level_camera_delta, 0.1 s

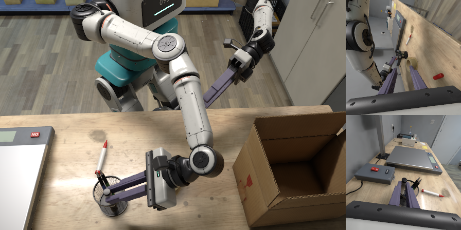R -126 622 219, -84 54 -9, -10 1 99, 15. L 123 573 491, -68 36 -64, 14 92 37, 44. Camera 748, 3 80 60, 100 -4 0

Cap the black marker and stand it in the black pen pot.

R500509500500500500485 L500500500
